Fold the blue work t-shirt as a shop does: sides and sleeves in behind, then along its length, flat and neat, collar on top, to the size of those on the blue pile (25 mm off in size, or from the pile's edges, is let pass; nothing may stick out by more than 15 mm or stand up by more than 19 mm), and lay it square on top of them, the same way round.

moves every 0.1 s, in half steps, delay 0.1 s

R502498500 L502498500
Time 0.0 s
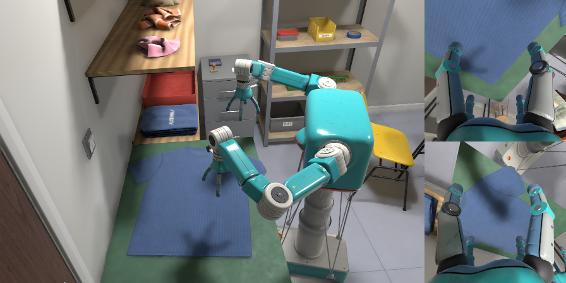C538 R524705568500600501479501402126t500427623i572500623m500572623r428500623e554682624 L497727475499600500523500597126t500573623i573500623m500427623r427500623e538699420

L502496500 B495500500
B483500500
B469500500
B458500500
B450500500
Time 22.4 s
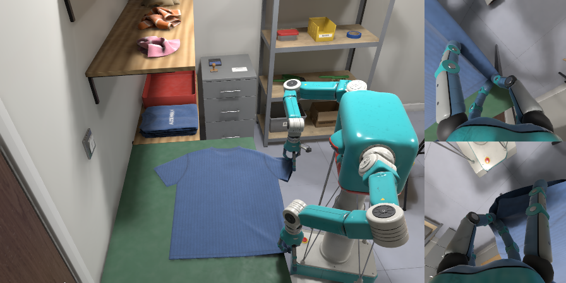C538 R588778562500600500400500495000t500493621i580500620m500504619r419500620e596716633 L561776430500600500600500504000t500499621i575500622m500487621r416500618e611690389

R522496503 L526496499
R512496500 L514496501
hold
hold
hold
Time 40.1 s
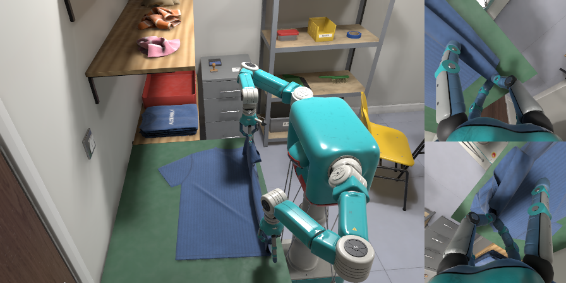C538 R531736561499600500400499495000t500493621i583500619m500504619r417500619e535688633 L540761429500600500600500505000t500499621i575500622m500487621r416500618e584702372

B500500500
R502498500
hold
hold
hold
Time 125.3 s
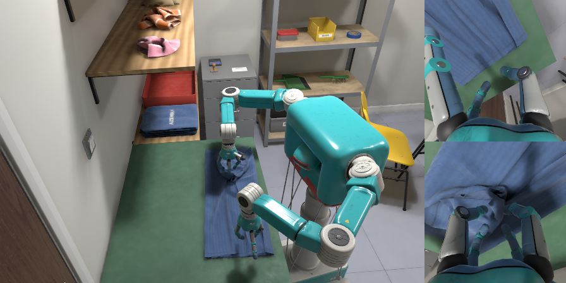C538 R506766538500600500400500495038t500474623i526500623m500525623r474500623e513713609 L520755430500600500599500514028t500520623i596500608m500479623r404500609e576706385

Re508552494
R502502500e506542490
R504514496502498500500e504530492
R506526496
R506530498
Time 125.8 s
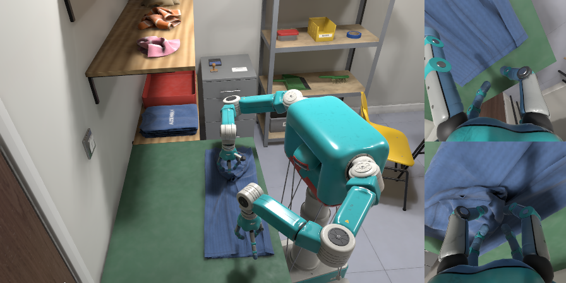C538 R506768537500600500400500495038t500474623i526500623m500525623r474500623e514724608 L520755430500600500599500514028t500520623i596500608m500479623r404500609e576706385

R504532500
R502528500
R502524500
R502518500
R502512500
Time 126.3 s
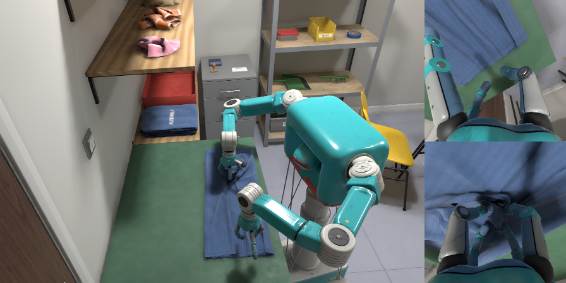C538 R507777537500600500400500494038t500474623i526500623m500525623r474500623e516729608 L520755430500600500599500514028t500520623i596500608m500479623r404500609e576706385

R502510500
R502508500
hold
R502494500
R502480500
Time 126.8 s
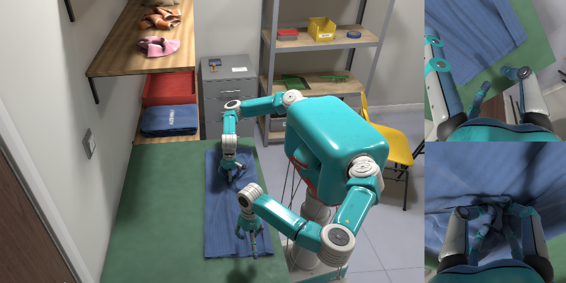C538 R507780537500600500400500494038t500474623i526500623m500525623r474500623e516730608 L520755430500600500599500514028t500520623i596500608m500479623r404500609e576706385

R500466504
R496454510
R489454524
R478466543
R474480555
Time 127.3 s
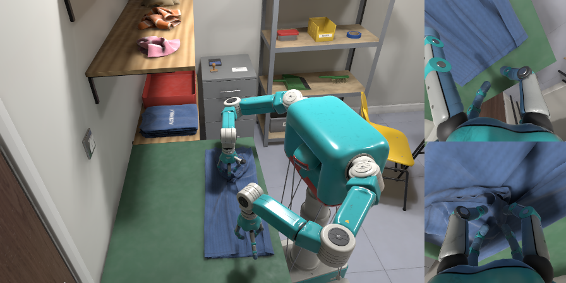C538 R506772539500600500400500494038t500474623i526500623m500525623r474500623e516726610 L520755430500600500599500514028t500520623i596500608m500479623r404500609e576706385

R472484561
R472488561
R472494561
R474502561500500500500
R474502561
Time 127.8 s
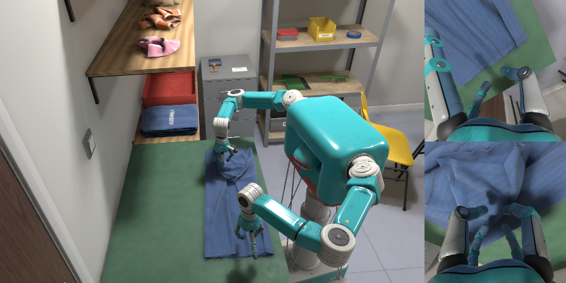C538 R498769556500600501400500494038t500474623i526500623m500525623r474500623e521721623 L520755430500600500599500514028t500520623i596500608m500479623r404500609e576706385

R478506559
R482518551
R488528540
R493530520
R498528506
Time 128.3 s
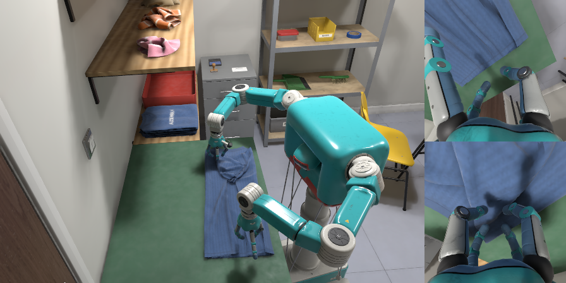C538 R492774570500600500400500494038t500474623i526500623m500525623r474500623e527720632 L520755430500600500599500514028t500520623i596500608m500479623r404500609e576706385

R502522500
R502516500
R502512498
R502508498
R502502500
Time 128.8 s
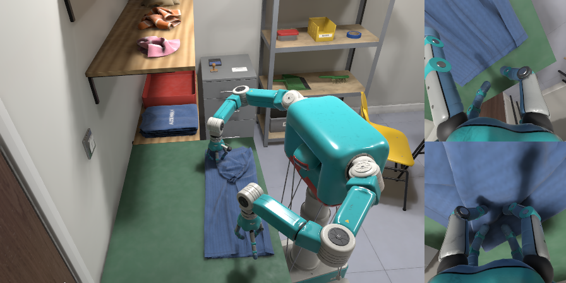C538 R492780571500600500400500494038t500474623i526500623m500525623r474500623e528723632 L520755430500600500599500514028t500520623i596500608m500479623r404500609e576706385

R502494502
R502480500i500500501
R504466500
R508454504
R518454511
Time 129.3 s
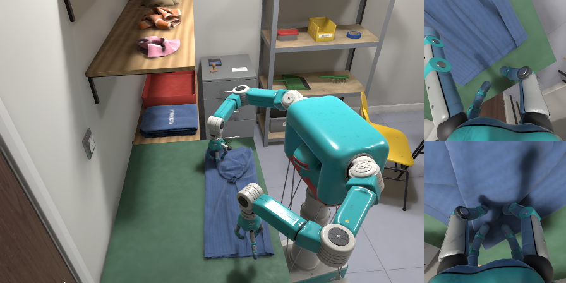C538 R492777571500600500400500494038t500474623i526500623m500525623r474500623e528721633 L520755430500600500599500514028t500520623i596500608m500479623r404500609e576706385

R533464517e515470525
R545476522
R549482522
R551486522
R551490522
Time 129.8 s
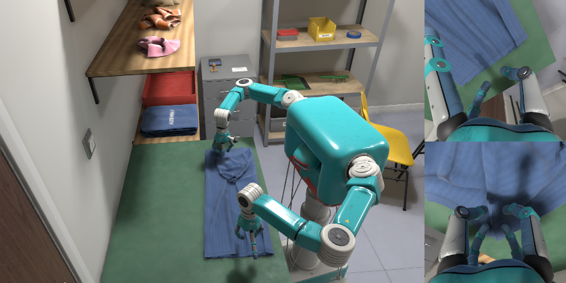C538 R501769575500600500400500494038t500474623i526500624m500525623r474500623e533714639 L520755430500600500599500514028t500520623i596500608m500479623r404500609e576706385

R551494522
R549498522
R555500522
R571506525
R573512525
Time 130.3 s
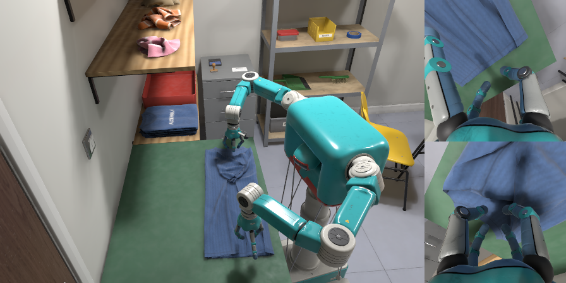C538 R516769581500600500400500494038t500474623i526500624m500525623r474500623e541709647 L520755430500600500599500514028t500520623i596500608m500479623r404500609e576706385

R551512516
R530514503500498500500e514516509
R520516501e520572509 L500498500
R518518507498502500500e532588509
R514524509e526560505
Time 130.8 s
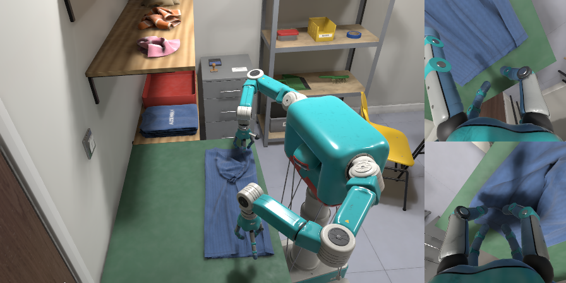C538 R528773584500600500400500493038t500474623i526500624m500525623r474500623e549712652 L520755430500600500599500514028t500520623i596500608m500479623r404500609e576706385

R506524502e510528500
R500520500502500500500
R500516500
R502512500
R502508500
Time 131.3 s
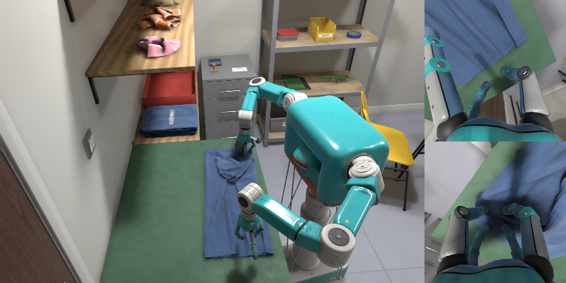C538 R530780585500600500400500494038t500474623i526500624m500525623r474500623e553721653 L520755430500600500599500514028t500520623i596500608m500479623r404500609e576706385

hold
R502494500
R502480502
R496462496
R488446488
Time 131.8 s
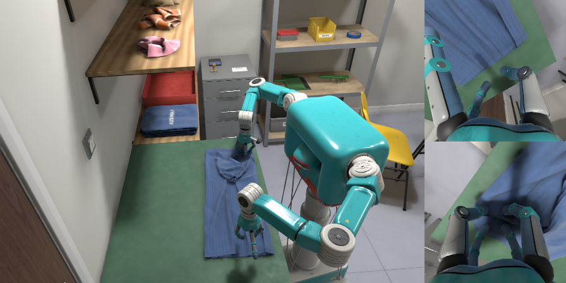C538 R530779585500600500400500494037t500474623i526500623m500525623r474500623e553721653 L520755430500600500599500514028t500520623i596500608m500479623r404500609e576706385

R483444481
R479452475
R477460471
R475464469
R475464467
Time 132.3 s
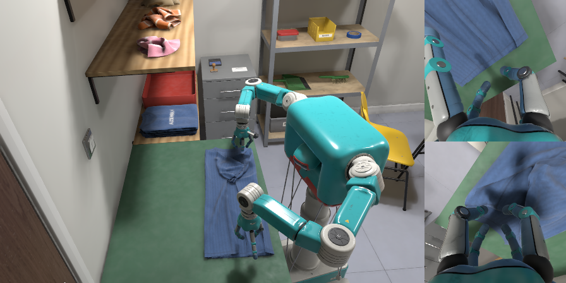C538 R525767579500600500400500494037t500474623i526500624m500525623r474500623e544720648 L520755430500600500599500514028t500520623i596500608m500479623r404500609e576706385

R475466465
R475468463e457488468
R477468465e459472468
R483474473e471476477
R492486488
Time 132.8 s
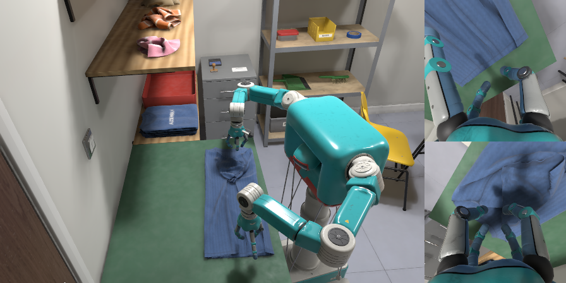C538 R517759570500600501400500494037t500474623i526500624m500525623r474500623e532718638 L520755430500600500599500514028t500520623i596500608m500479623r404500609e576706385

hold
hold
Rt500498501i504500501m500503501r496500501
Rt500486504i517500504m500514504r483500504
Rt500470504i545500499m500531504r454500499
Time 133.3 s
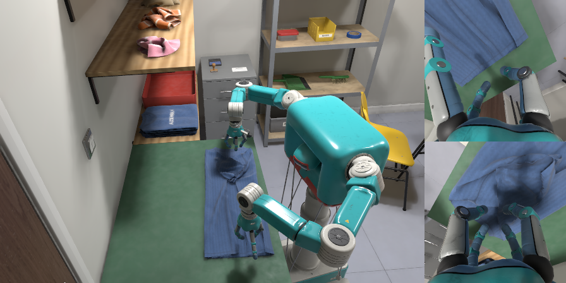C538 R516757568500600501400500495040t500473624i528500624m500527623r473500624e531717637 L520755430500600500599500514028t500520623i596500608m500479623r404500609e576706385

Rt500463500i555500492m500538500r445500492
Rt500468496i548500485m500534496r452500485
Rt500481496i531500484r469500484
Rt500490497m500511497
Ri509500493r491500493
